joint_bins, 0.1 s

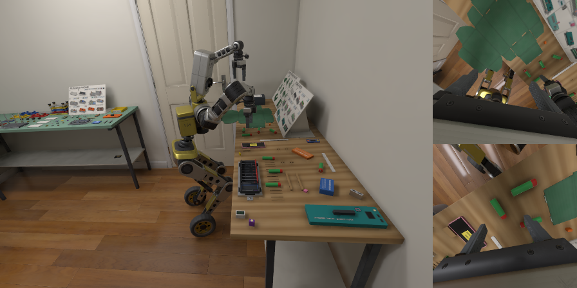R joints -25 137 44 126 -50 74 -87, 319 -189 86, -1 -1 -100, 58 81 -1, 80. L joints 157 13 -119 70 -28 108 -119, 357 80 328, 0 0 -100, 21 -98 0, 110. Torso joints 231. Base. Camera -164 -1367 612, 18 87 -46, 96 -25 -9

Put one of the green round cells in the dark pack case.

111 137 147 126 124 130 133 185 128 127 128 127 128 129 128 255 127 128 128 128
